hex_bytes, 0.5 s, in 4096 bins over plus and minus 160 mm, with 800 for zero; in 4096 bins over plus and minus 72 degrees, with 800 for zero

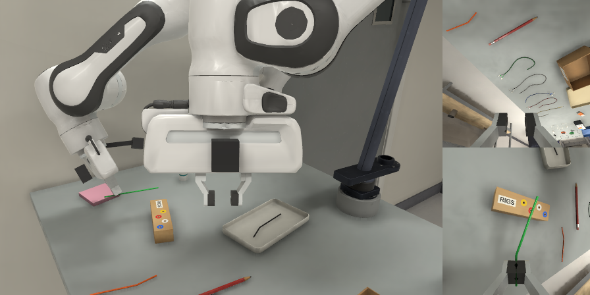R -230 389 715, 48 85 -21, 36 -41 -83, 1. L 5 239 424, 0 98 -21, 100 0 4, 22. Camera 476, 0 37 93, 100 -1 0

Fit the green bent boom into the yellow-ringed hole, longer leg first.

91A8AF7E174D8E93ADFFF800800800800800800BA6
